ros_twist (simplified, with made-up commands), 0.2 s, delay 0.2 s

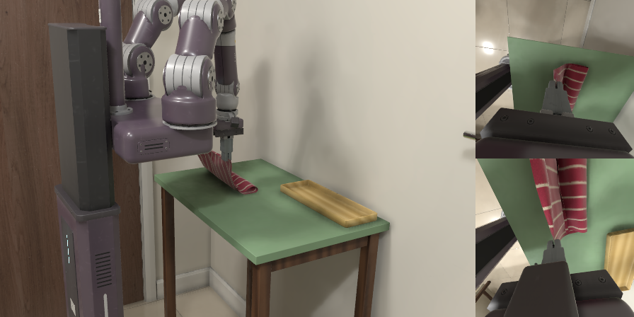R 320 81 126, 0 1 -100, 100 -7 0, 2. L 333 291 129, 0 0 -100, 100 -7 0, 2. Base. Camera -473 -1275 597, 50 81 -29, 85 -52 2

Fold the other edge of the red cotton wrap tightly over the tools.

right_twist: {linear: {x: 0.197, y: -0.012, z: -0.029}, angular: {x: 0.00, y: 0.00, z: 0.00}}
right_gripper: {position: 0.000}
left_twist: {linear: {x: 0.199, y: -0.015, z: -0.024}, angular: {x: 0.00, y: 0.00, z: 0.00}}
left_gripper: {position: 0.000}
cmd_vel: {linear: {x: 0.000, y: 0.000}, angular: {z: 0.00}}
